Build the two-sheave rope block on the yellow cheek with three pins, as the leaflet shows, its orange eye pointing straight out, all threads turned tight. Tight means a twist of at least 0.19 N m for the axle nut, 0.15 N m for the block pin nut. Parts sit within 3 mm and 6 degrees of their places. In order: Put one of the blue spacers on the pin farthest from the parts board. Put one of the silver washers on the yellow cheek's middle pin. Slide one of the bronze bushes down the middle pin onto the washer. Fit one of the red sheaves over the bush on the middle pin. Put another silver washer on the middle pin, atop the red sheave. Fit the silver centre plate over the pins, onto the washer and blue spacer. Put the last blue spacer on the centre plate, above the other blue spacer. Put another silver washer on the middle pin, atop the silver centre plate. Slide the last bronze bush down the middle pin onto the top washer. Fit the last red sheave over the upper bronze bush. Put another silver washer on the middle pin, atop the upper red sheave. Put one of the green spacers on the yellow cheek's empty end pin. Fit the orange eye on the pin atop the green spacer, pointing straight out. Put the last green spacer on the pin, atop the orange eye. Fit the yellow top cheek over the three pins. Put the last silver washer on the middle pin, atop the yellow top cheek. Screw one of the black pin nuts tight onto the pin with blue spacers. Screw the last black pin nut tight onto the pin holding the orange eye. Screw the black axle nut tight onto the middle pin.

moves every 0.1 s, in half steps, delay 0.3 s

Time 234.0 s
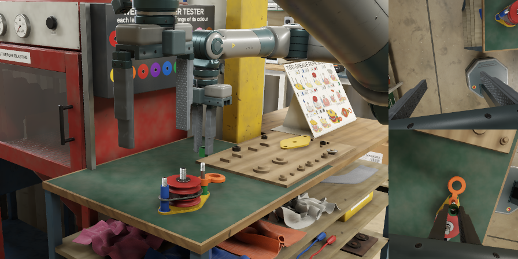C514 R507588541500600500584500445023e573521596 L488549434500600500556500583128e517476354

R502522498
R502530498
R502532500500502500500
R504540501
R504550501
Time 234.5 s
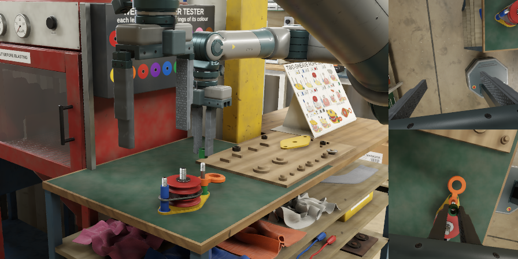C514 R507590541500600500584500445023e572523596 L488549434500600500556500583128e517477354

R504554501500500500500
R502550500500500500512
R502534500
hold
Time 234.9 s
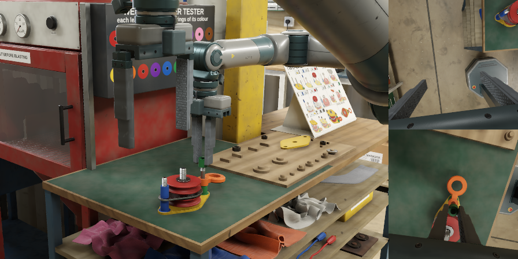C514 R507597541500600500583500444023e572527596 L488549434500600500556500583128e517477354

hold
hold
hold
R504484501
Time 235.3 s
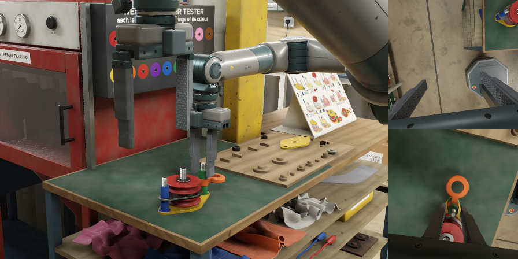C514 R507602541501600500583499444035e572530595 L488549434500600500556500583128e517477354

R506466503500500500503
R513442517
R528428537500502500506
R551436570
R571452597500504500507
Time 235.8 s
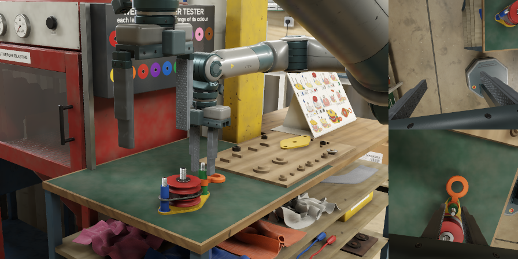C514 R507599541500600500583500445038e573528596 L488549434500600500556500583128e517477354

R587474620500504498500
R593486630500506498507
R595494634e615496577
R595496634500506498507e618494569
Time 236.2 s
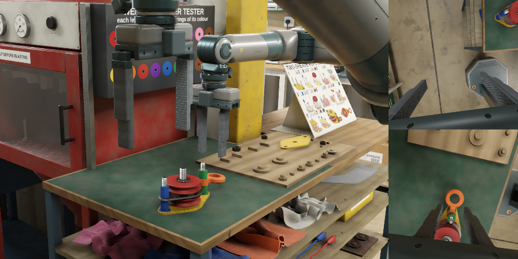C514 R516590554500600500582500443050e584523606 L488549434500600500556500583128e517477354

R595498634
R597500634501506496507
R597498634
R597498634503506496507
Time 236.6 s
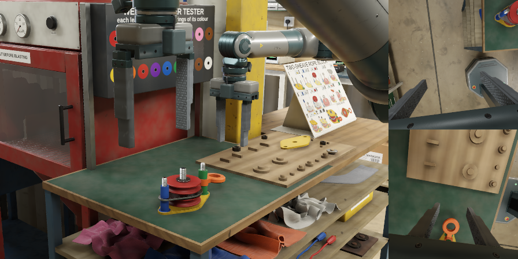C514 R531590576501600500581499441064e604522619 L488549434500600500556500583128e517477354

R597498634502506498500
R597498634502506498507e619500529
R597498634500506498500e616496522 Le495494507
R597498634500506498506
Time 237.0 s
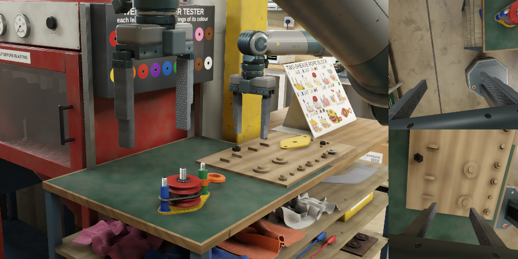C514 R544590595502600500579498439078e619523625 L488549434500600500556500583128e517477354

R597500634502506498500
R595498632502506498507
R593502632
R592506627503504496506
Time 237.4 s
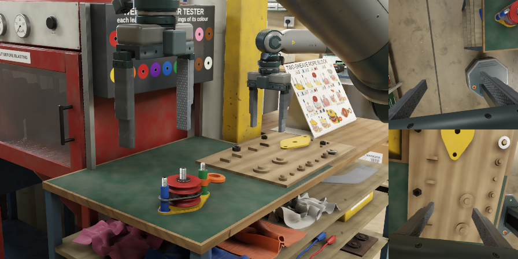C514 R561590619503600500577498436091e643522630 L489549434500600500556500583128e517477354

R588514625503504496500
R583522618502506498504e555506499
R575538604e545508498
R566550588502504498500
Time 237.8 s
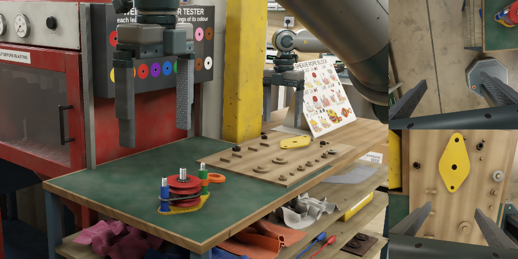C514 R575591640504600501575497434104e657524630 L489549434500600500556500583128e517477354

R548556563
R528552537
R513536517
hold
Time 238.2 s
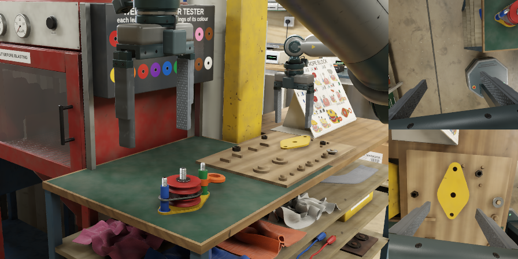C514 R586598655505600501574497432108e664525629 L489549434500600500556500583128e517477354

hold
hold
hold
hold
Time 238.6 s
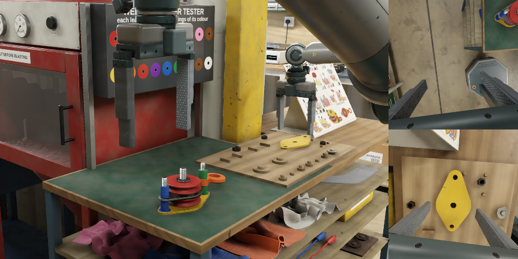C514 R587603658505600501573497432108e664527629 L489549435500600500556500583128e517477354

hold
R500496498
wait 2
R501510496498502500505
R503526496
R503540496496502501500
R503546496
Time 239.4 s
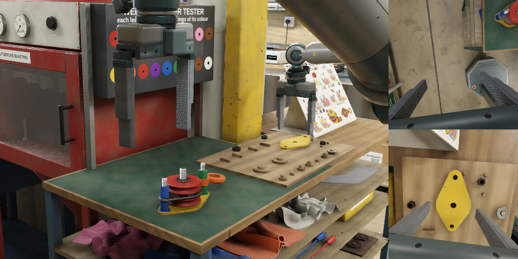C514 R587602657505600502573497432110e664527629 L489549434500600500556500583128e517477354

R503544496
R500538498500500500500
R502524498
R500512498
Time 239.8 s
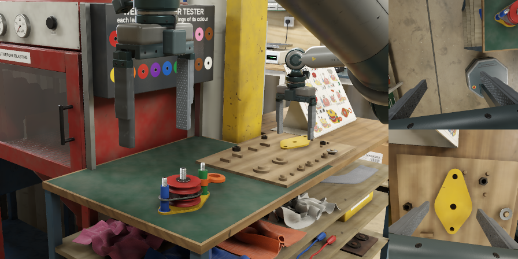C514 R587609657505600500573496432113e664529629 L489549435500600500556500583128e517477354

hold
R502500498500500500477
R502498498
hold
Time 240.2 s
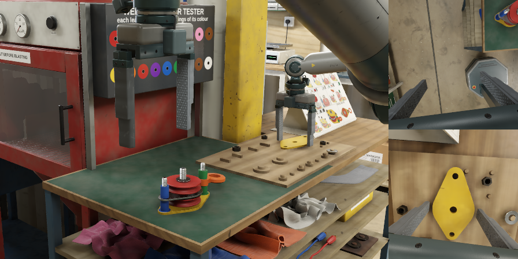C514 R587613657505600500573496431113e663531629 L489549435500600500556500583128e517477354

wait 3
R500482498
R500462498
R499428496
R495400491
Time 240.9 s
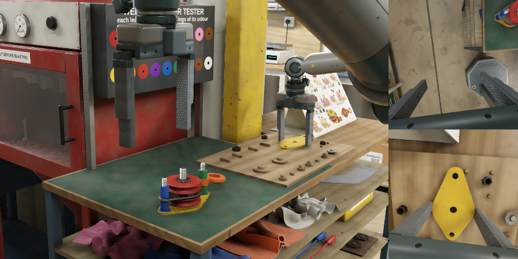C514 R587613657505600500573496432099e663531629 L489549434500600500556500583128e517477354

R484382475
R471380454502500500500e486458502 Le497498504
R450396426502500502500e471462503
R435418404e455470504
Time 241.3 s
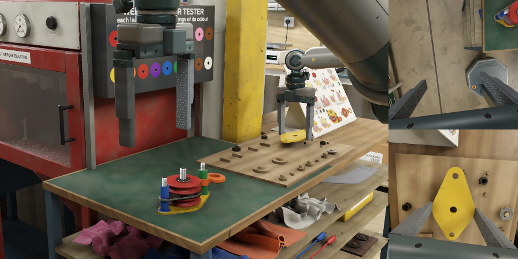C514 R587603657505600499573496432099e664527629 L489549435500600500556500583128e517477354

R421444383e440478504
R415464372500500502500
R408480364
R406488360499498504500
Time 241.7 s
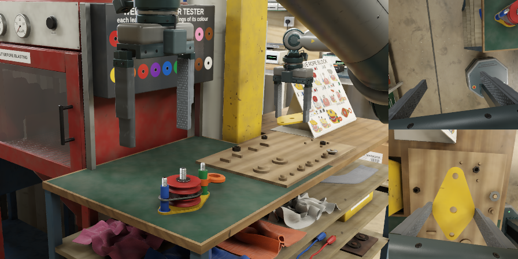C514 R579587645504600500573497431099e659522630 L489549435500600500556500583128e517477354

R405494358
R405496358e386492491
R404496360502500502500
R404494360501500504500
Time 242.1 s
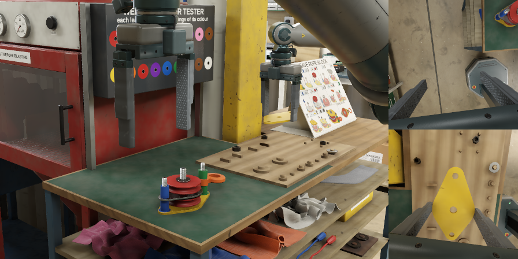C514 R564585624503600501573498432099e645521630 L488549435500600500556500583128e517477354

R404496360
R404496360
R406496360
R406494360499500504500e361494446
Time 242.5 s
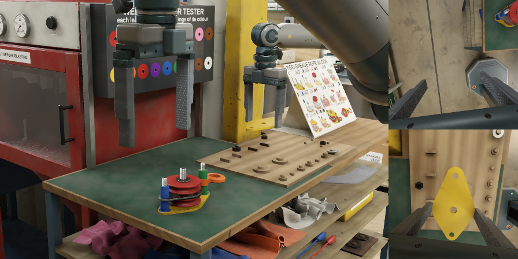C514 R549585602502600501573500432099e626520627 L488549434500600500556500583128e517477354

R406494360501500504500e365490438
R406494360
R406494360501500504500
R406496360
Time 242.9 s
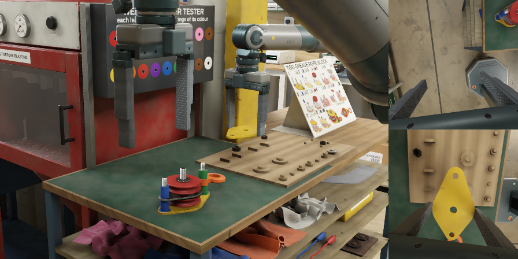C514 R533585580501600501573500432099e604519619 L488549434500600500556500583128e517477354

R406496362
R408496362499500504500
R415496372
R425494384501498504500
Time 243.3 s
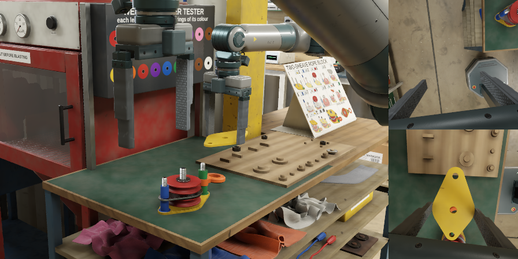C514 R518585557500600502573502431099e583519606 L488549434500600500556500583128e517477354

R439494408
R455494431
R474494461
hold
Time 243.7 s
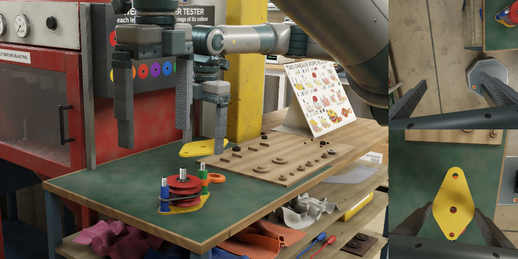C514 R505585539499600502573502431099e571519594 L488549434500600500556500583128e517477354

hold
hold
hold
hold
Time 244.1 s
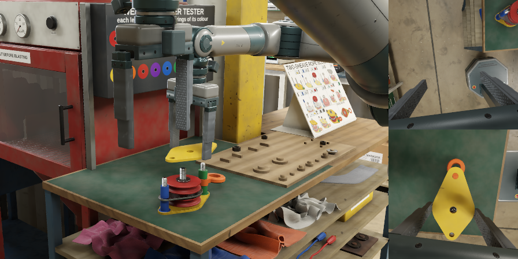C514 R499585530498600503573503432099e564519585 L488549434500600500556500583128e517477354

R502496498
R503496496
R494496487498502500500
R484498475496502497500
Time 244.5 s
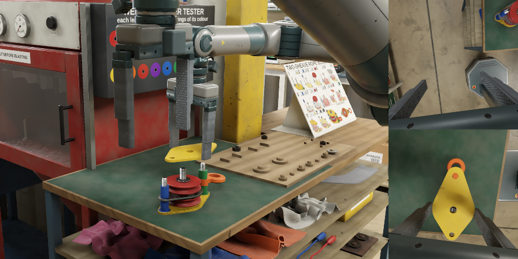C514 R499585530498600503573503432099e564519585 L488549434500600500556500583128e517477354

R481502470
R482510475496500497500
R491518484
R497524493
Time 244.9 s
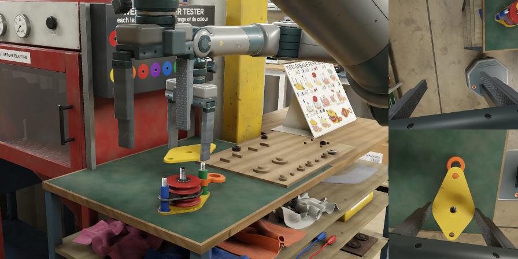C514 R497585528499600501573502431099e562519582 L488549434500600500556500583128e517477354

R502528498500500500500
R504528501
R504526501
R502522500
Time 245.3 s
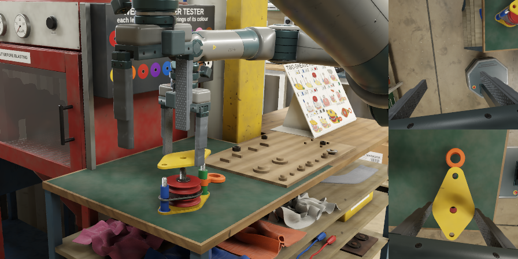C514 R495589525499600500573500432099e561522581 L488549434500600500556500583128e517477354

R502520500
R504516501
hold
hold
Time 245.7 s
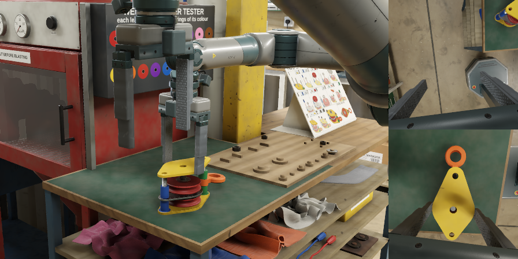C514 R495594525500600501573501431099e560525580 L488549434500600500556500583128e517477354

hold
hold
hold
hold
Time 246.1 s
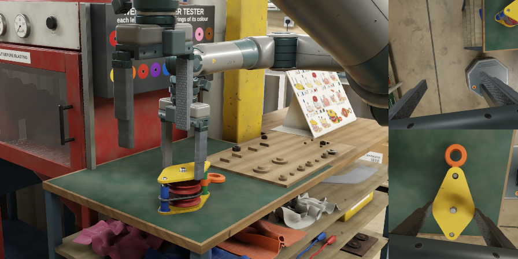C514 R495596525500600500573501432099e560526580 L488549434500600500556500583128e517477354

hold
R506494501
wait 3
R504506501
R504518501500500500511
R504520501
hold
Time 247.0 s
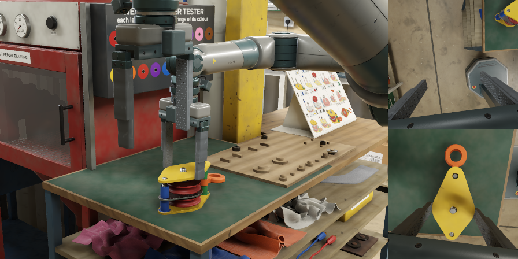C514 R495596525499600500573501432099e561526581 L488549434500600500556500583128e517477354

hold
hold
hold
hold
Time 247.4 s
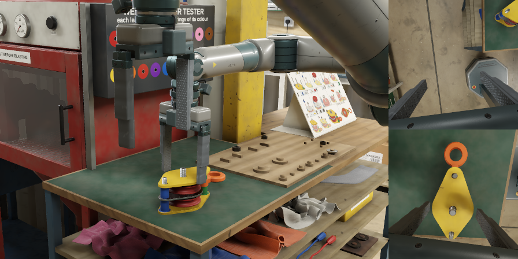C514 R495599525499600500573501432110e561527581 L488549434500600500556500583128e517477354

R504482501
R508466503500502500497
R525448519500508500500
R548442539500516500495
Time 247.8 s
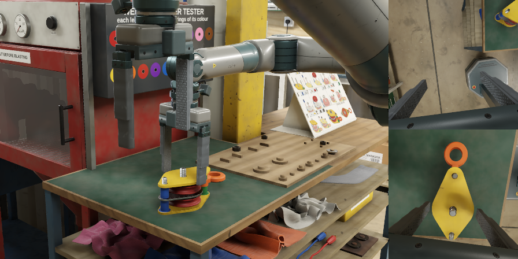C514 R495599525500600500573501432110e561527581 L488549434500600500556500583128e517477354

R578454568500526500500
R602472589498534500495
R620488604498538500500e601488611
R625494609498540500495e613492611
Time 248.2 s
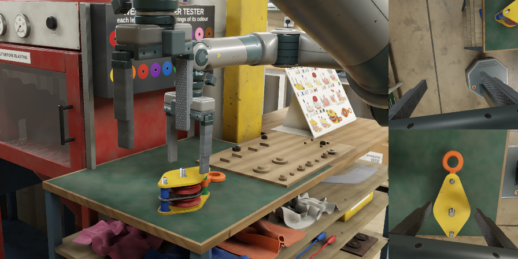C514 R501591530499600501568501427102e565523587 L488549434500600500556500583128e517477354

R627498611500540498500
R629498610500542498495
R629500610500542498500
R629500610500542498495
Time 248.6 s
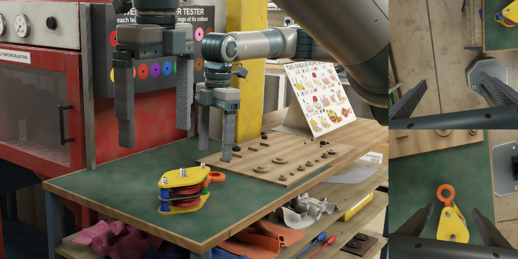C514 R519589547499600500551501414092e582521605 L488549434500600500556500583128e517477354

R629500611498542498500
R627500611498542498495
R627498611500542498500e655502555
R627498609500542498495e663496546
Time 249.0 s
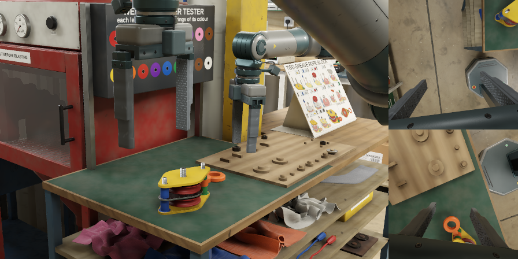C514 R539589564499600500530501405082e605522619 L488549434500600500556500583128e517477354

R627498609500542498500
R627500609500542498495
R627498609500542498500
R627498609500542498495
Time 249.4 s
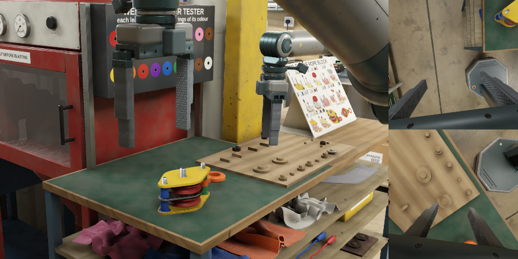C514 R559589582499600500507500400072e631522628 L488549434500600500556500583128e517477354

R627498609500542498500
R625500609500540498495e661500483
R624502607500540498500
R620506604500540500496
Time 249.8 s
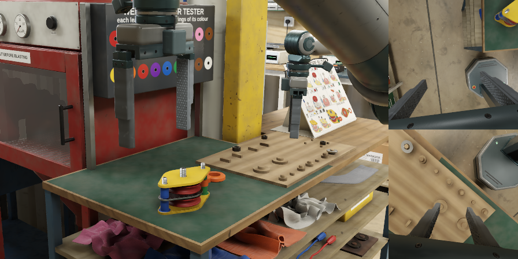C514 R579589600500600500484500401062e659523630 L489549434500600500556500583128e517477354

R617514601500538500500
R611522596502538500497
R601536586502534498500
R587548574502528498500
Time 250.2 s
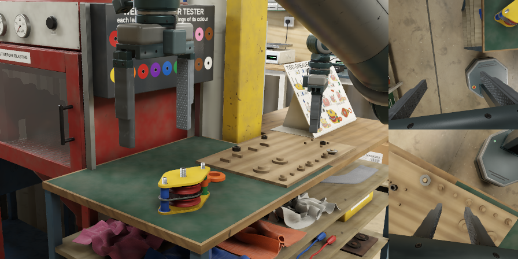C514 R598590617500600499462499407053e683523625 L489549434500600500556500583128e517477354

R562554551502520498500
R539552531
R520536516
R509520506500502500500
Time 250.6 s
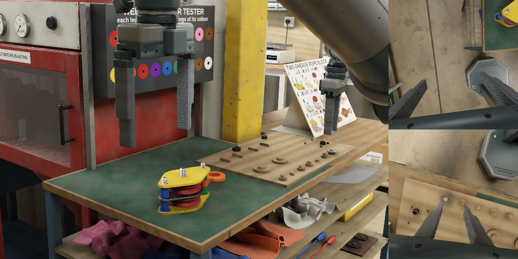C514 R612597630500600499447500415050e696525620 L489549434500600500556500583128e517477354

hold
hold
hold
hold
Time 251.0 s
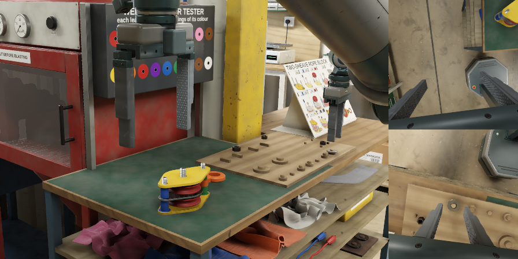C514 R614602632500600500445500416050e698526619 L489549435500600500556500583128e517477354

hold
R499498496
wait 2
R498498498
hold
R500498498
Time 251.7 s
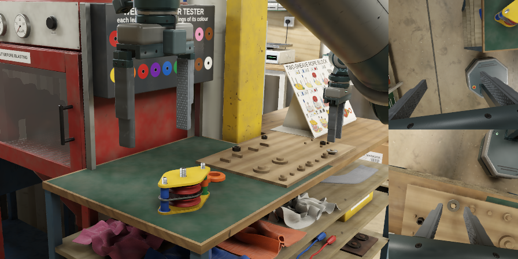C514 R614602632500600500445500416050e698526619 L489549435500600500556500583128e517477354

hold
R502500498
R500510500
R498524502
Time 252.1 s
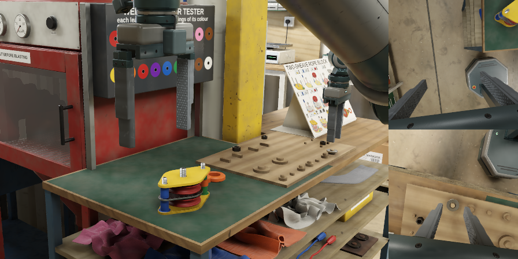C514 R614602632500600500445500416050e698526619 L489549435500600500556500583128e517477354

R498536502
R500542500
R502542500
R502536498502500500500
R502524498
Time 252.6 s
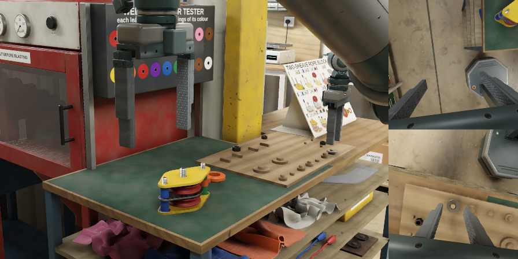C514 R614606632500600500445500416050e697527620 L489549434500600500556500583128e517477354

hold
hold
R500498498500500500476
hold
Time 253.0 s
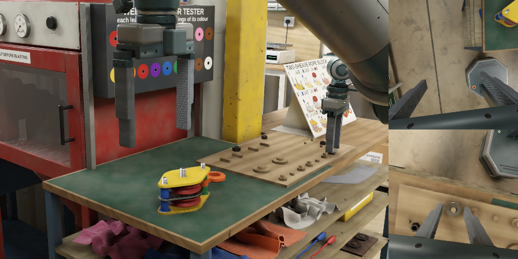C514 R614612632500600500445500416050e696528620 L489549435500600500556500583128e517477354

hold
hold
hold
hold
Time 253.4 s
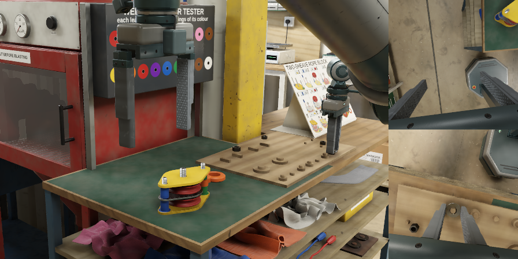C514 R614612632500600500445500416035e696528620 L489549435500600500556500583128e517477354

R500482500
R500460498
R497428495
R490406486
R471394469
R448394450e452478520 Le497498504
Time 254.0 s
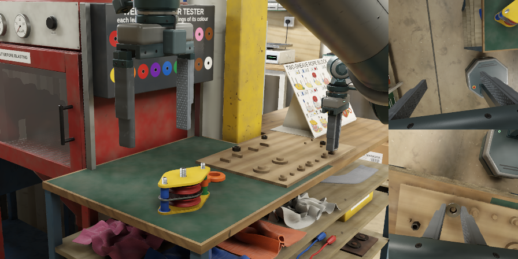C514 R614607632500600500445500416035e697527620 L489549435500600500556500583128e517477354

R423412428
R401434412
R388460397
R381478390
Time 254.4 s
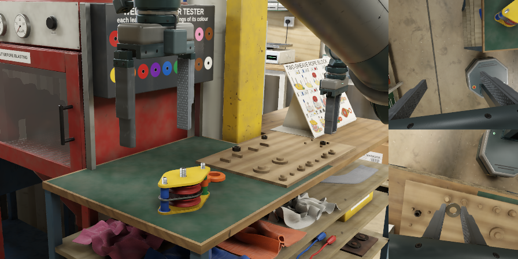C514 R608593627500600500445500416035e695525621 L489549434500600500556500583128e517477354

R376490385500502500500e344486532
R374496383 Le500496502
R372496383e327486515
R372496383
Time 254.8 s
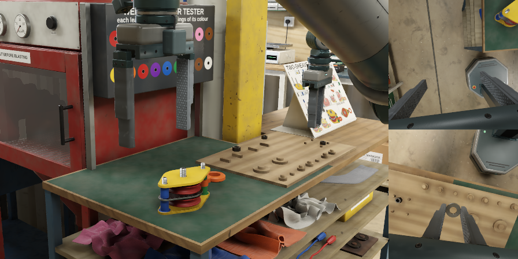C514 R588586609501600501445501416035e670522628 L488549434500600500556500583128e517477354

R374500381498500502500
R374500383
R374498383e325496468
R374500383e327492456
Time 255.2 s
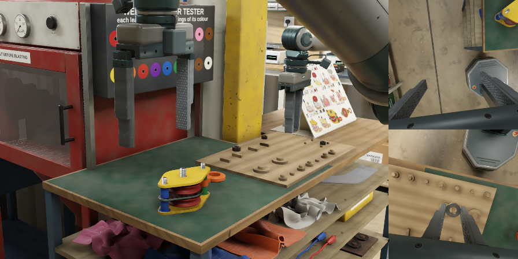C514 R568586591501600501445501417035e642520629 L488549434500600500556500583128e517477354

R374498383500502502500
R374498383
R374498383
R374498385
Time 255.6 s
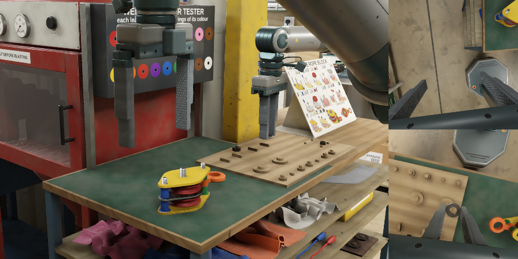C514 R550586575501600500445501417035e621519626 L488549434500600500556500583128e517476354

R374500385
R375500387
R379500390
R383502393
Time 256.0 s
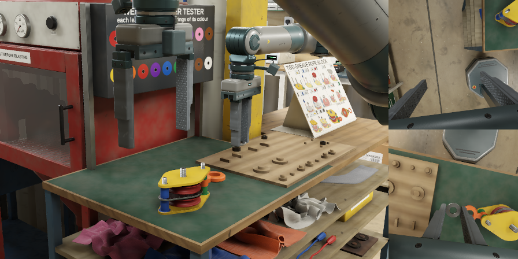C514 R526586554502600500444501417035e589519610 L488549434500600500556500583128e517477354

R389504400
R400508410
R419514429
R442518449
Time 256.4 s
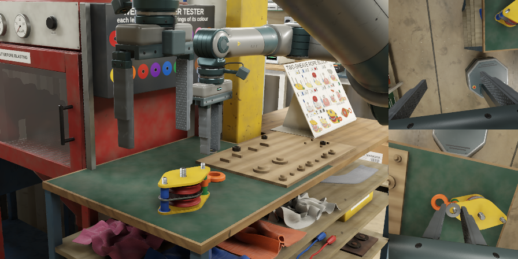C514 R507587536502600500444501417035e570520593 L488549434500600500556500583128e517477354

R466514472
hold
R498502498500502502500
hold
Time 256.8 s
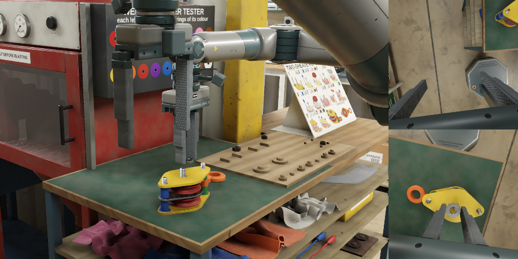C514 R496590526501600500444501417035e561521581 L488549434500600500556500583128e517477354

R504498501
hold
R502502500
R504510501
